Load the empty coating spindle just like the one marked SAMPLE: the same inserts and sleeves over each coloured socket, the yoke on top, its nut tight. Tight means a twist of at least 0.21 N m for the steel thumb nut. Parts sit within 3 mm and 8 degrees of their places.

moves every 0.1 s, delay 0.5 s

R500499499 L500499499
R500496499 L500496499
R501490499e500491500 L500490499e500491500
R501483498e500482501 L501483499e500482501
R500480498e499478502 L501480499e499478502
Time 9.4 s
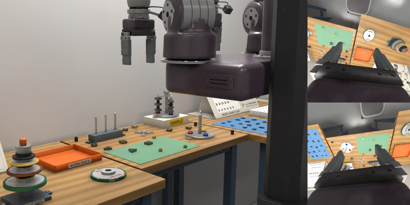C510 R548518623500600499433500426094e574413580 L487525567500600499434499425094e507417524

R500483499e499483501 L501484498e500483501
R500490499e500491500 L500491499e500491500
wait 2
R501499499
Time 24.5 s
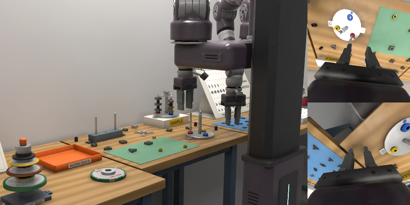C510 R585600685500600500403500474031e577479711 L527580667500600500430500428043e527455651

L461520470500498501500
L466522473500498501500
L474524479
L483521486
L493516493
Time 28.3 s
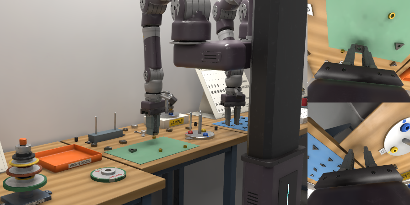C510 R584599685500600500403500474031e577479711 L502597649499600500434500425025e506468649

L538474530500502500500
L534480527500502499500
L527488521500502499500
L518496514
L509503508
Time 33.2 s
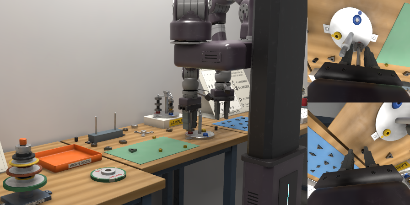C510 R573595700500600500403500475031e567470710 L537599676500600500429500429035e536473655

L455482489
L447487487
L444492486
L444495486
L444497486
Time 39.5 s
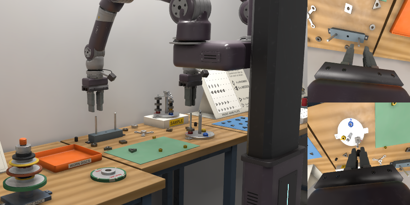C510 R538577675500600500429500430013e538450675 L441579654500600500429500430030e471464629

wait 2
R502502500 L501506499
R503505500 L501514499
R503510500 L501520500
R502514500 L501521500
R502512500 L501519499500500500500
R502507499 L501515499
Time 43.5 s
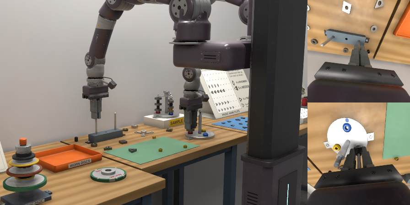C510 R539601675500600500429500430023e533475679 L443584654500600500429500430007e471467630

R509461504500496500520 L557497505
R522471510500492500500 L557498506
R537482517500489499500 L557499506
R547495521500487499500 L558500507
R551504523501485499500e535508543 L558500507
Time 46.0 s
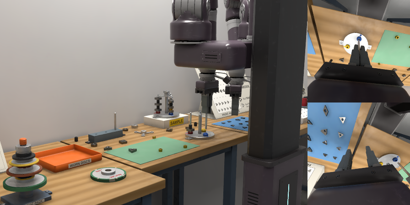C510 R590591699500600500477500403043e588465714 L553583667500600500429500430007e548459648

L499499498
hold
hold
hold
hold
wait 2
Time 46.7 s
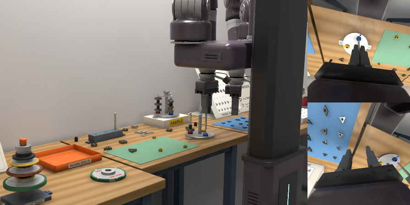C510 R590590699500600500477500403043e588465713 L553583666500600500429500430007e548458648

L500503498
L500507499500500499500
L500508499
L500506499
L500507498
L500507498
L500504499
L500501499
hold
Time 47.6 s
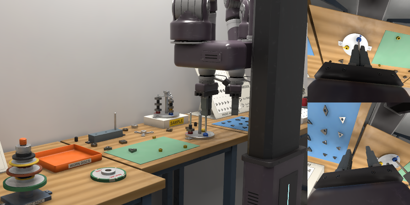C510 R590590699500600500477500403043e588465713 L553587666500600500429500430007e548461649

hold
L500504499
L500509499
L500508499
L500505499
hold
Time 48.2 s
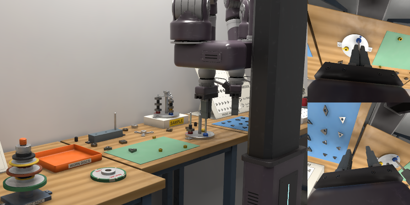C510 R590590699500600500477500403043e588465714 L553589666500600500429500430007e548464650

hold
L500500499500500500510
hold
hold
L500498498
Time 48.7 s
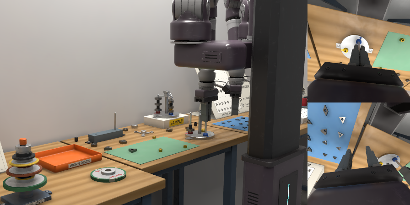C510 R590590699500600500477500403043e588465714 L553592666500600499429500430007e548467650

L500493498
R499499499 L500486498
R494499499 L499477498
R486500498 L495471497500500500526
R473500498 L483473494
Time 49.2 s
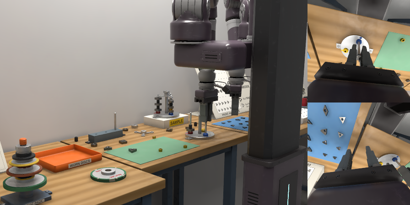C510 R590590699500600500477500403043e588465713 L553592666500600499429500430017e548467650

R461500498 L469480491
R453501498 L457489488
R448502498 L449495485
R447503497 L447500484500500501500
R447503498 L447504484
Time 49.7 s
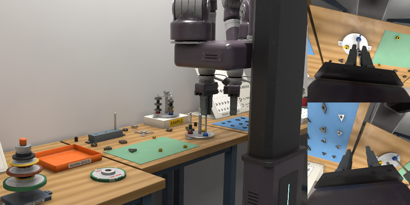C510 R586591698500600500477500403043e580465712 L551582666500600500429500430038e545456648

R448503498 L447506483
R448503498 L447507483
R447503499 L447509484
R448504499 L447510485
R450505499 L447510486
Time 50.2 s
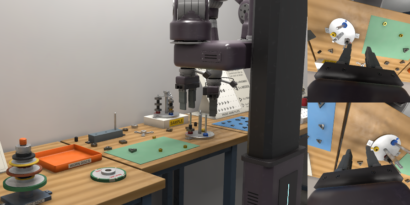C510 R560592698501600500477500403043e554466702 L528578660501600500429500430043e526452647

R453506499 L446509487
R461508499 L446510487
R471510498 L447510487
R484510499 L447511487
R495509500 L446511488
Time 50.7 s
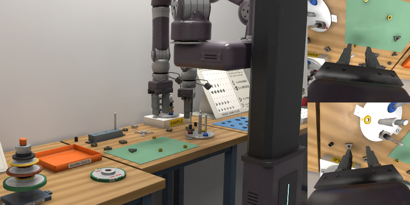C510 R533595698500600500477500403043e538469692 L501583652501600500429500430043e501457645

R500505500 L446512488
L447512488
L449512488
L453512486
L461513487
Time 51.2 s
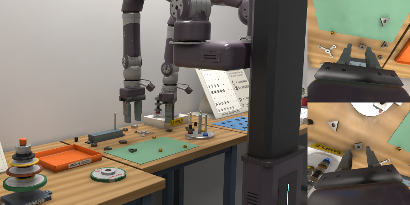C510 R517600698501600500477500403043e533476687 L474589644501600500429500430043e477463637

L471512491
L484511495
L494509498
L499505499
hold
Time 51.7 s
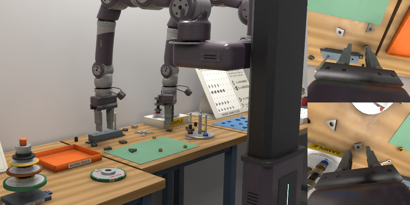C510 R517601698500600500477500403043e533476688 L448596638502600500429501430043e463473625

hold
hold
hold
hold
R502500500 L503499501
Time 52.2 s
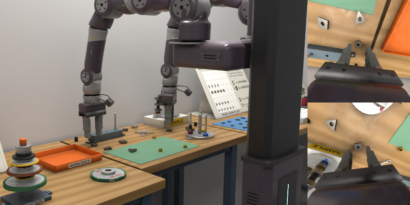C510 R517601698500600500477500403043e533476688 L441601636501600500429501430043e461478623

hold
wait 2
R501499500
hold
hold
R502505500
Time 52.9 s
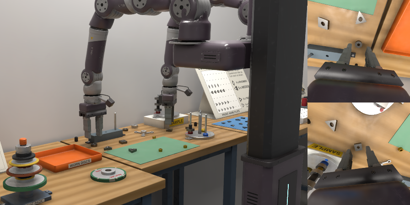C510 R517601698500600500477500403043e533476688 L442601636501600500429500430043e461477624

R502512500
R502516500
R501516500
R501512500500501501500
R501507500
R501503500
R501501500
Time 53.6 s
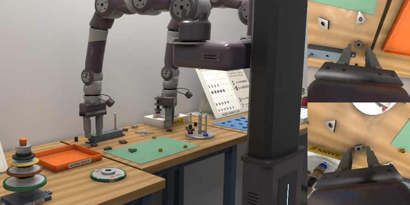C510 R518606698500600500477500403043e533480688 L442601636501600500429500430043e461477624

hold
hold
R501499500500500500460
R501499499500500500460
R501499499500500500475
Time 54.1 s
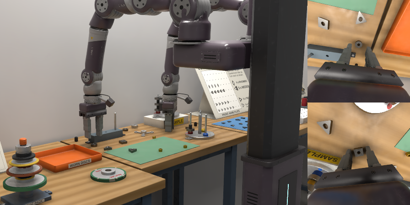C510 R518609698500600500476500403043e533485688 L442601636501600500429500430043e461477624

hold
R501498500
R502493499500501500500
R504486497500502500500
R509476491500507500500
R516468484500512500500
R521464479500516500500
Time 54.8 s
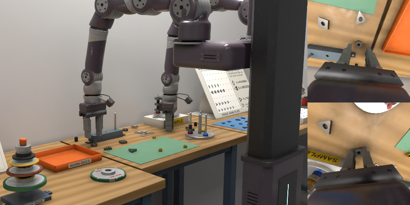C510 R518609698500600500476500403025e533484688 L442601636501600500429500430043e461477624

R523463477500518499500
R523463477499518499500
R522464478499518499500
R521466478499517500500
R520470479499515500500
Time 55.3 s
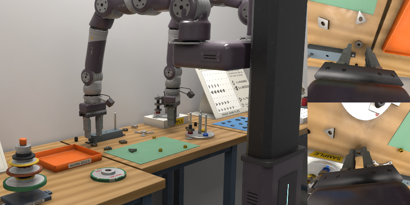C510 R522598694499600500464500407025e534470686 L442601636501600500429500430043e461477624

R518478482499512500500
R514487487499508500500
R508498493499504500500
R504505497499502500500
R501505499500501500500
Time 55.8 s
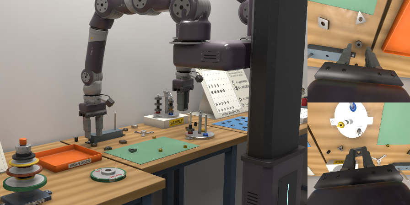C510 R533580682500600501436500423025e540452677 L442601636501600500429500430043e461478624

hold
hold
hold
hold
hold
